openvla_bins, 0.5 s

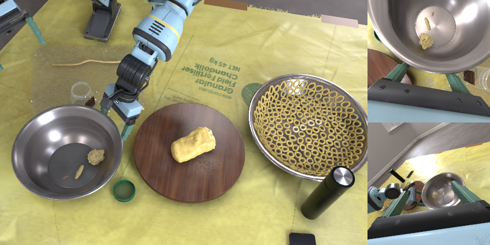R -406 -172 1013, 54 84 -5, -84 53 -10, 110. L -207 10 1206, -37 70 62, -64 -67 37, 90. Camera 1124, 8 -53 -84

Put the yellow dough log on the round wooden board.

128 128 128 128 128 128 255 125 130 126 128 128 128 210
